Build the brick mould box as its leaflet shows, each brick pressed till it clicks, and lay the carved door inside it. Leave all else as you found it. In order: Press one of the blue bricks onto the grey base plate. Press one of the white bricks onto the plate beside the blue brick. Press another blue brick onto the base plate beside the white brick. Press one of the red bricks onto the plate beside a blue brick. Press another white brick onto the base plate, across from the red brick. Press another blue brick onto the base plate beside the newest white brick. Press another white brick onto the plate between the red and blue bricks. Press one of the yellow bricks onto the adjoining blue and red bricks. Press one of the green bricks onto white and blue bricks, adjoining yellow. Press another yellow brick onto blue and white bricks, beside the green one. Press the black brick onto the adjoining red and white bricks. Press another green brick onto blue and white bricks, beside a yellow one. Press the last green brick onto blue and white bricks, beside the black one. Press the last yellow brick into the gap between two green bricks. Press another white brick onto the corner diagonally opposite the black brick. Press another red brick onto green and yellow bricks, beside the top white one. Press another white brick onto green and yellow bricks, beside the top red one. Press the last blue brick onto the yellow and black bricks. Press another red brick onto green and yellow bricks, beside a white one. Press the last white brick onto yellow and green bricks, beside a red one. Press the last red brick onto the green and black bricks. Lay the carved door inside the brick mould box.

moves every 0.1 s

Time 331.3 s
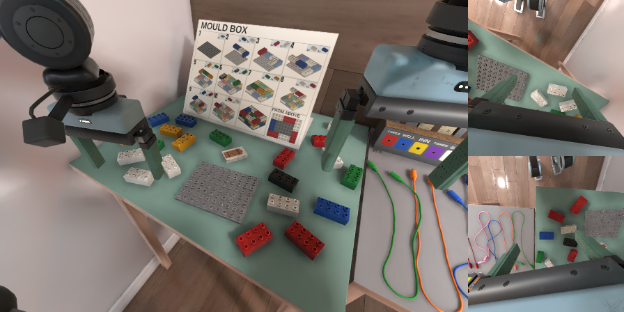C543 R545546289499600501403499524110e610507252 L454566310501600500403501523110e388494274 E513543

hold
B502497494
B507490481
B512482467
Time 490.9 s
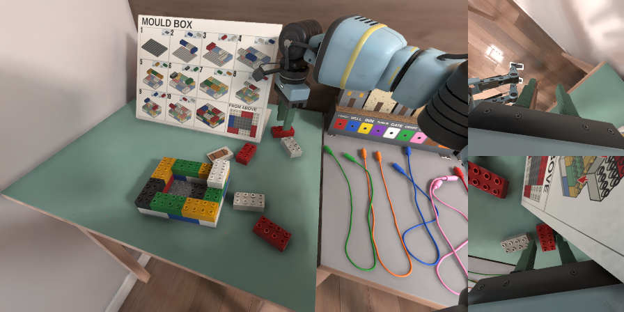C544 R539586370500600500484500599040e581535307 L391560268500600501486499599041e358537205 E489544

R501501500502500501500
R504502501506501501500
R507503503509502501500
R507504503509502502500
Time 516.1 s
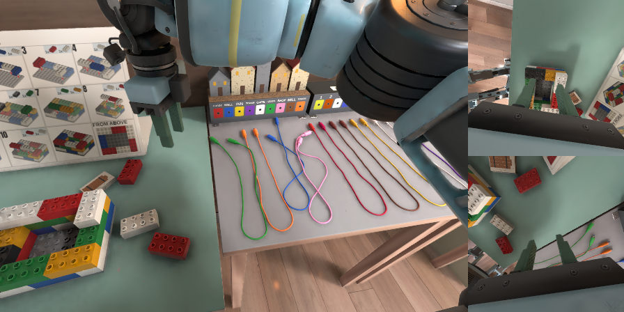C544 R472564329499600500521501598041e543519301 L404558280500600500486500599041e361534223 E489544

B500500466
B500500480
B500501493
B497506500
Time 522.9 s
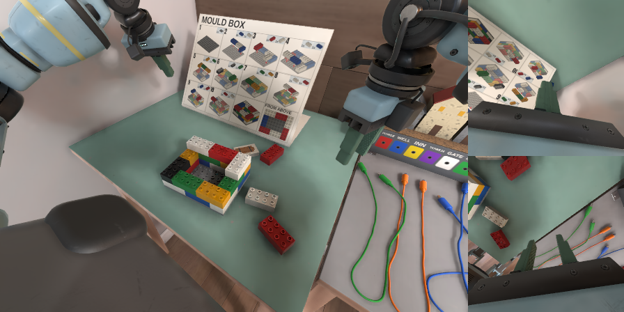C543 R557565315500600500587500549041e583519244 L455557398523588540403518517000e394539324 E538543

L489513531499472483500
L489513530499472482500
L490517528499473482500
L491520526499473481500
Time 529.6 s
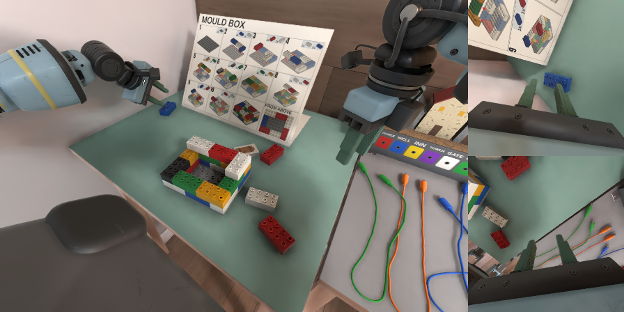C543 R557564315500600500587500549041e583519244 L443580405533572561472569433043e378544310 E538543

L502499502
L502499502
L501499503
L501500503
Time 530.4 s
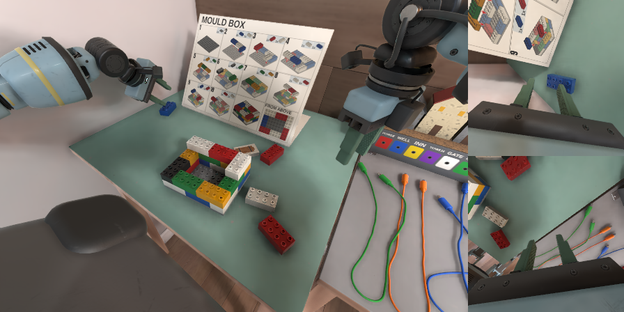C543 R557564315500600500587500549041e583519244 L444580408532574558465567434045e380545313 E538543

L501502501497513514500
L501502501496516516500
Re500501500 L500502500495518517500e515498514
L500503500495519517500
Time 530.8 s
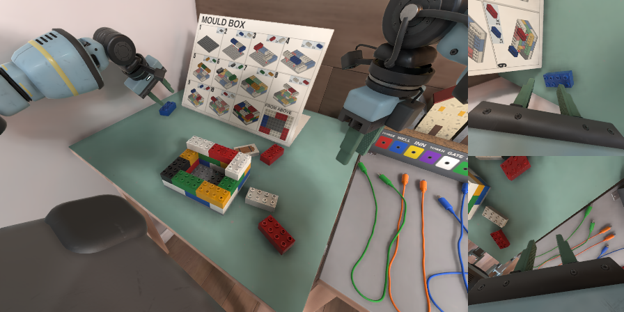C543 R557564315500600500587500549041e583519244 L444580408526585546435551443045e386545318 E538543

L500502500495520516500
L500503499494520516500
L500502500493521515500
L500502500493521514500
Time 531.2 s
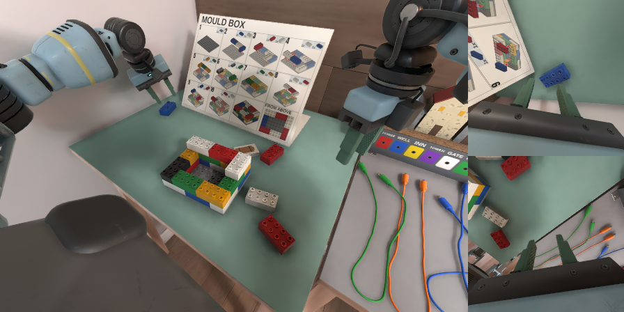C543 R557564315500600500587500549041e583520244 L444582408518593532411529464045e394544324 E538543

L499503499492521512500
L499503499492521512500
L500503499492522511500
L499503498491522510500
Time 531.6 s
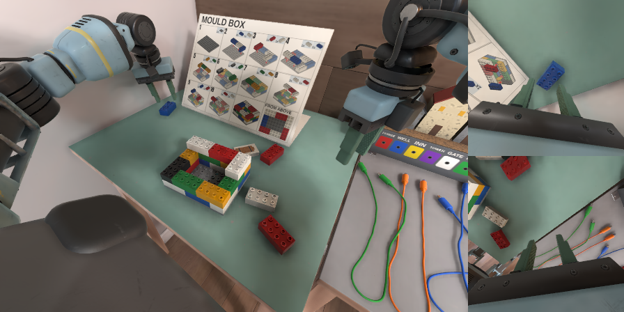C543 R557564315500600500587500549041e583520244 L444583407509598516401510493045e404543330 E538543

L499504498490523509500e525495510
L499503498490522508500e527493511
L499502499492518506500
L499503499494513504500
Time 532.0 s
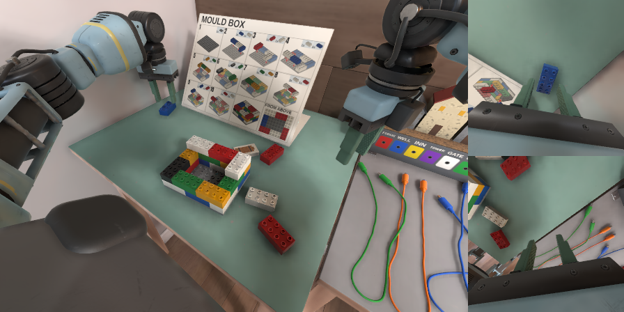C543 R557564315500600500587500549041e583520244 L444584406501600502402501521045e415541334 E538543

L499502499497507502500
hold
hold
hold
hold
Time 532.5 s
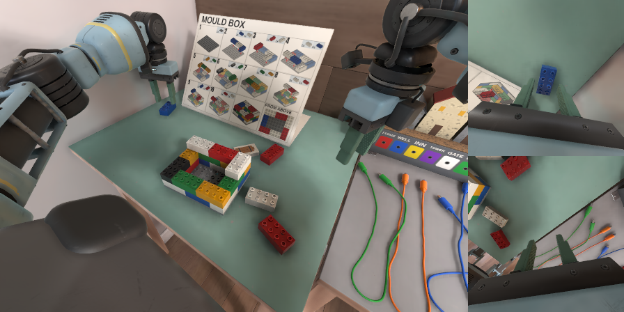C543 R557564315500600500587500549041e583520244 L444584406500600500403500525045e417541335 E538543

L499505500
L498510500
L499514500
L500515500
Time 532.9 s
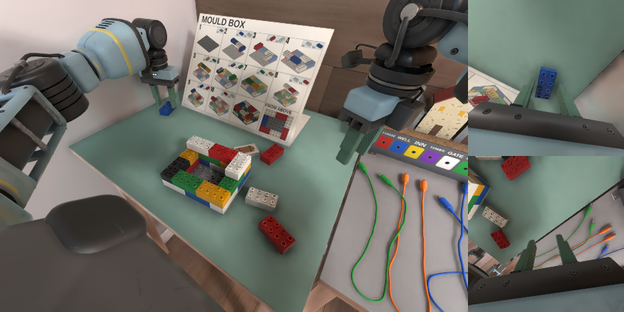C543 R557564315500600500587500549041e583520244 L443589406500600500403500525045e416543334 E538543

L500513500
L500509500
L500505499
hold
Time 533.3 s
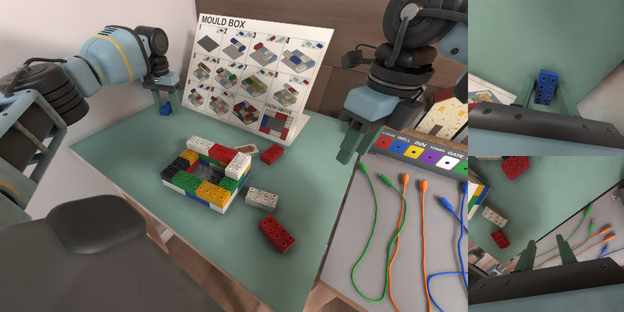C543 R557564315500600500587500549041e583519244 L443592406500600500403500525045e415544334 E538543

hold
hold
L500500500500500500460
L500500500500500500460
L500500500500500500460
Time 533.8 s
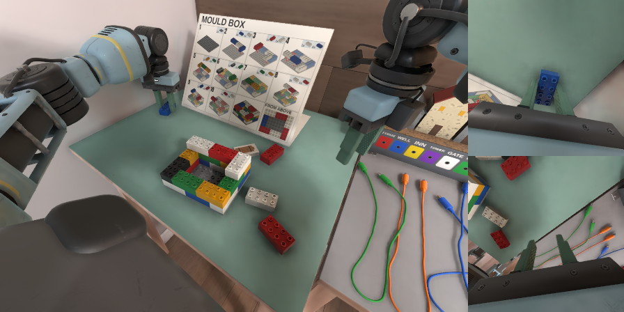C543 R557564315500600500587500549041e583519244 L443592406500600500403500525031e415544334 E538543

hold
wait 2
L500486501
L500473500
L502468496500501500500
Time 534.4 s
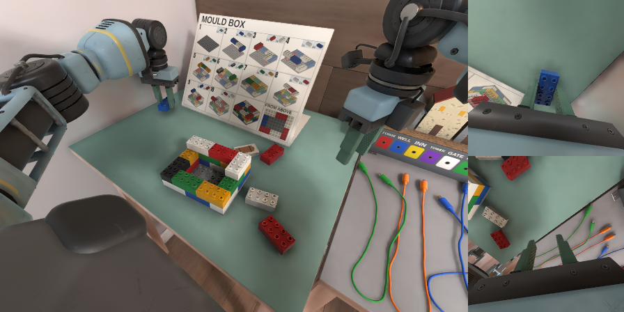C543 R557564315500600500587500549041e583519244 L443587406500600500403500525031e416542334 E538543

L504470491500502501500
L508471480500503500500
L513474468500504500500e475493491
L517479458499504500500e473495489
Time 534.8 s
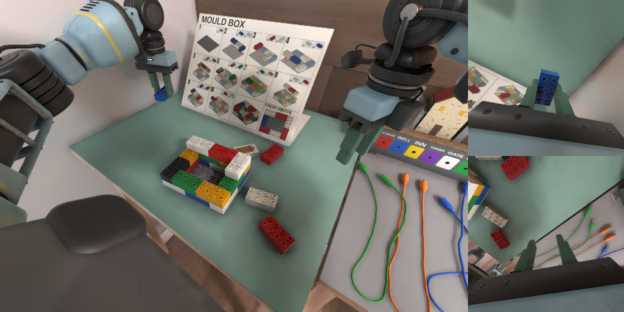C543 R557564315500600500587500549041e583520244 L446574398500600501404499529031e410539332 E538543

L519485453499504500500e475499489
L520491450499504500500e478501488
L520495450499504499500
L520497450499504499500
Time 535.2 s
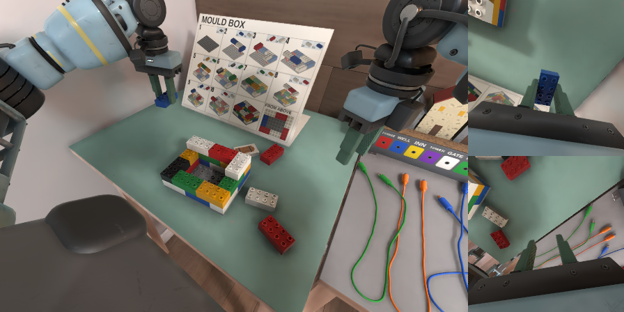C543 R557564315500600500587500549041e583520244 L454569377500600501406499535031e400539327 E538543

L521498449499505500500
L521500449499505500500
L521501449499504500500
L520501450498504499500
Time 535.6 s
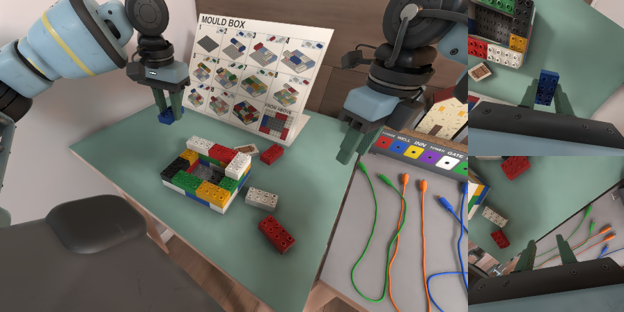C543 R557564315500600500587500549041e583520244 L463569355499600501409499541031e396540325 E538543

L519501452498504499500
L517503458499504500500e503497501
L515505465499505500500e504496501
L511509475499504500500
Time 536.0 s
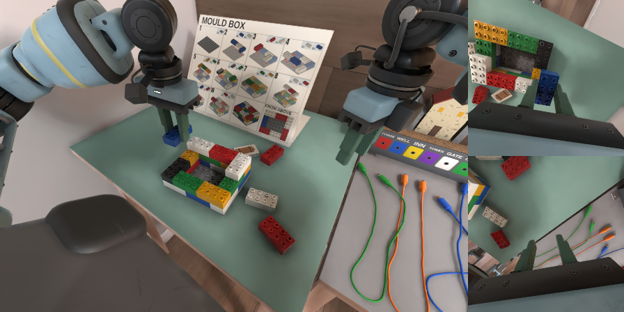C543 R557565316500600500587500549041e583520244 L470571337500600501412499547031e397539326 E538543

L507511484499502500500
L503507492
hold
L500500500
